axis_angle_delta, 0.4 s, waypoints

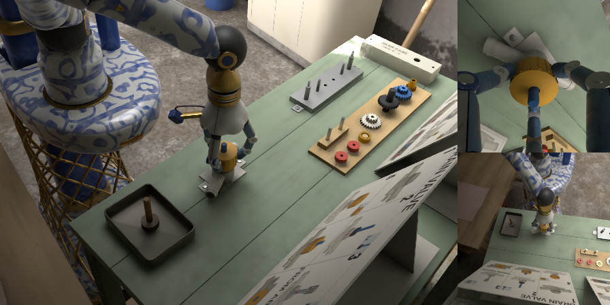R 447 133 61, 1 2 -100, -50 87 1, 48, tips 0 -32 146, 28 16 146, -27 16 146. Camera 937 -275 717, -53 46 -71, 63 78 3

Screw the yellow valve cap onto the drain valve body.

position: 0.0 0.1 -0.1; rotation: 0.00 0.02 -1.00 52.0; gripper: 3.4; thumb: 0.0 2.0 -0.8; index: -2.5 -1.5 -1.2; middle: 2.5 -1.5 -1.2
